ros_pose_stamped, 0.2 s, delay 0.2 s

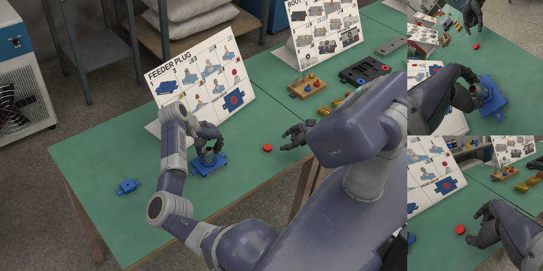R 461 -313 52, 54 46 -71, 65 -76 0, 27, tips 16 18 124, 15 76 125, 6 43 75, -10 40 66, -21 39 59. L 568 -70 61, 1 0 -100, 10 100 0, 35, tips 15 -21 124, 24 -71 125, 6 -72 125, -10 -43 56, -22 -42 51. Base. Camera -155 479 1051, 57 -42 -71, -59 -81 0
right_pose: {position: {x: 0.4607, y: -0.3135, z: 0.0521}, orientation: {x: -0.866, y: -0.320, z: -0.361, w: 0.132}}
right_gripper: {position: 0.0269}
right_thumb: {thumb_x: 0.0155, thumb_y: 0.0177, thumb_z: 0.1243}
right_index: {index_x: 0.0153, index_y: 0.0758, index_z: 0.1252}
right_middle: {middle_x: 0.0062, middle_y: 0.0434, middle_z: 0.0747}
right_ring: {ring_x: -0.0099, ring_y: 0.0404, ring_z: 0.0662}
right_little: {little_x: -0.0207, little_y: 0.0391, little_z: 0.0593}
left_pose: {position: {x: 0.5681, y: -0.0699, z: 0.0605}, orientation: {x: 0.050, y: 0.999, z: 0.002, w: 0.003}}
left_gripper: {position: 0.0354}
left_thumb: {thumb_x: 0.0154, thumb_y: -0.0208, thumb_z: 0.1241}
left_index: {index_x: 0.0237, index_y: -0.0705, index_z: 0.1250}
left_middle: {middle_x: 0.0060, middle_y: -0.0719, middle_z: 0.1250}
left_ring: {ring_x: -0.0104, ring_y: -0.0427, ring_z: 0.0560}
left_little: {little_x: -0.0218, little_y: -0.0416, little_z: 0.0510}
base: {forward: 0.0000, left: 0.0000, turn_left: 0.000}

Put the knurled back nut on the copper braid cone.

right_pose: {position: {x: 0.4604, y: -0.3130, z: 0.0525}, orientation: {x: -0.866, y: -0.320, z: -0.361, w: 0.131}}
right_gripper: {position: 0.0271}
right_thumb: {thumb_x: 0.0154, thumb_y: 0.0176, thumb_z: 0.1244}
right_index: {index_x: 0.0152, index_y: 0.0760, index_z: 0.1252}
right_middle: {middle_x: 0.0061, middle_y: 0.0435, middle_z: 0.0751}
right_ring: {ring_x: -0.0101, ring_y: 0.0403, ring_z: 0.0655}
right_little: {little_x: -0.0202, little_y: 0.0391, little_z: 0.0597}
left_pose: {position: {x: 0.5668, y: -0.0704, z: 0.0603}, orientation: {x: -0.330, y: 0.944, z: -0.001, w: 0.002}}
left_gripper: {position: 0.0335}
left_thumb: {thumb_x: 0.0154, thumb_y: -0.0227, thumb_z: 0.1234}
left_index: {index_x: 0.0239, index_y: -0.0709, index_z: 0.1251}
left_middle: {middle_x: 0.0061, middle_y: -0.0718, middle_z: 0.1250}
left_ring: {ring_x: -0.0105, ring_y: -0.0426, ring_z: 0.0554}
left_little: {little_x: -0.0211, little_y: -0.0412, little_z: 0.0514}
base: {forward: 0.0000, left: -0.0001, turn_left: 0.000}
